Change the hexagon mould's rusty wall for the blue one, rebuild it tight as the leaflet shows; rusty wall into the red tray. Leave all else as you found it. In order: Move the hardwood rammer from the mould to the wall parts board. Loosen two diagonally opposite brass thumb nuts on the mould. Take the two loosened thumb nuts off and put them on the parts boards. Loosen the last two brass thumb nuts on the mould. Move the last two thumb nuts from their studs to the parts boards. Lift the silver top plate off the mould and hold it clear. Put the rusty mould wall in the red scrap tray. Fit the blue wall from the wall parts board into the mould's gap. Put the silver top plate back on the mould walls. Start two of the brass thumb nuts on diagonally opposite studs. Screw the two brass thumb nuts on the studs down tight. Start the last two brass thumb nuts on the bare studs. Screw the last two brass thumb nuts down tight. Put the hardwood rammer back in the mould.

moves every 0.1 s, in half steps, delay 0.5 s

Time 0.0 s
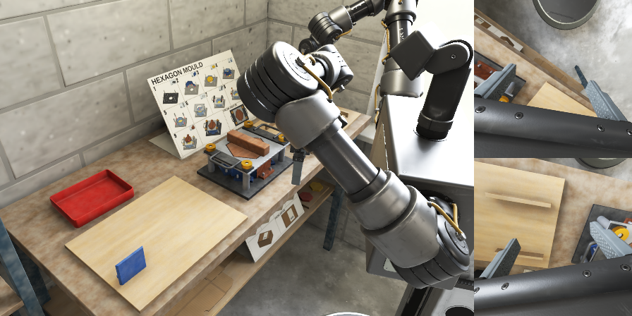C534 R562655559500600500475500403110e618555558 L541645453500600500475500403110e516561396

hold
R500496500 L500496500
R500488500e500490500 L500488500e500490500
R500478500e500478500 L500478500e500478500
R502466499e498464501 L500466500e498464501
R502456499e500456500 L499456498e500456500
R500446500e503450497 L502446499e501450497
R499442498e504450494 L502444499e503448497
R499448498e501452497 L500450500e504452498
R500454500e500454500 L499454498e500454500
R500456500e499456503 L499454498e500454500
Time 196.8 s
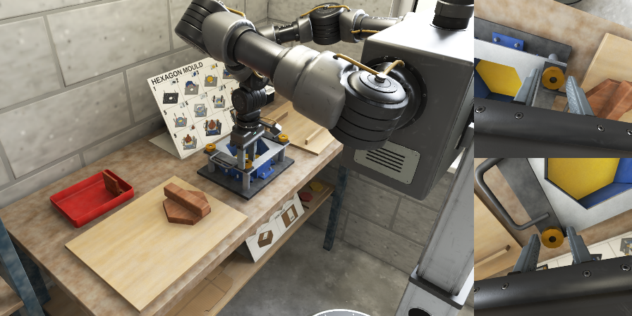C534 R512668553500600500421500438043e569578550 L509668491500600500443500418043e484555455

R502500499500384500500 L502500499500386500500
R500498500500384500500e490466491 L502500499500384500500
R502498499500382500500e493474494 L500500500500384500500
R500498500502386499500e495486493 L500500500500384500500
R499500498500384500500e499500498 L500500500500382500500
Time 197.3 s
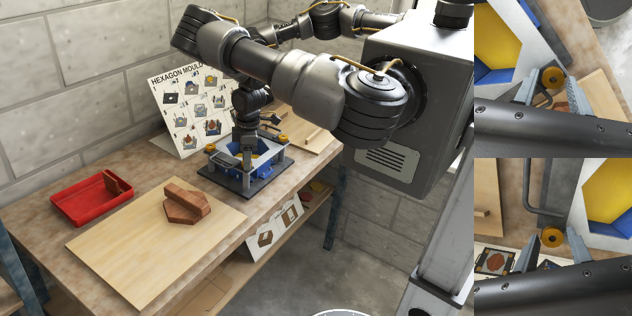C534 R512668553500600500495500400043e568573550 L509668491500600500524500403043e480561452

R500502500500384500500e500502500 L500500500500384500500
R500498500500384500500e499498503 L500498500501384502500
R502500499500384500500e499500503 L500500500498384501500
R500498500500386500500e501504502 L502500499500386500500
R500498500500384500500 L500500500500384500500
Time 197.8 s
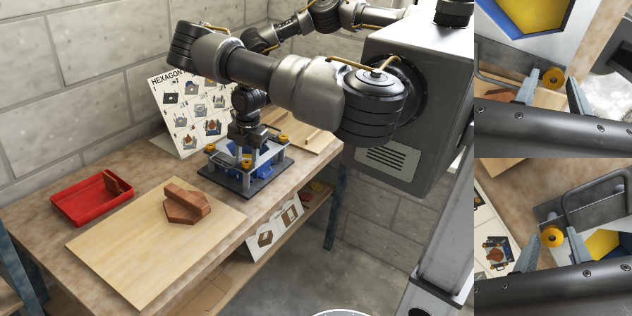C534 R512668553500600500580500440043e566569548 L509668491500600500594500467043e478567449

R500500500500384500500e500498500 L502500499500386500500e498518496
R500500500500384500500e501500502 L500500500500384500500e503502503
R500500500500384500500e503502501 L500500500500384500500e503498501
R500500500500384500500e498498501 L500500500500384500500
R500500500500382500500e499500503 L502500499500384500500e503498501
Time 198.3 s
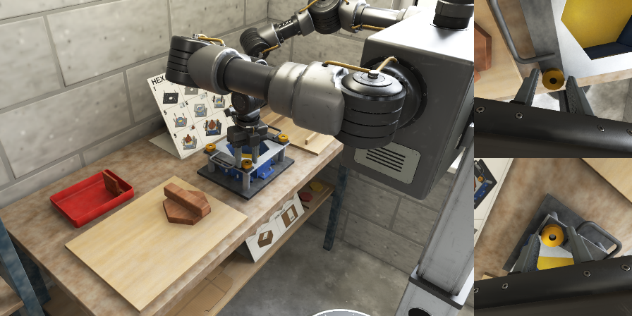C534 R512668553500600500594500534043e566569548 L509668491500600500580500560043e476573447

R500500500500384500500e499500503 L499500498500384500500e501494502
R500498500500386500500e499500503 L498498501500384500500e501494502
R502500499500384500500e501502502 L502502499500384500500e502498504
R500500500500384500500 L502500499500384500500
R500500500500384500500e502500499 L500498500500384500500e501504502
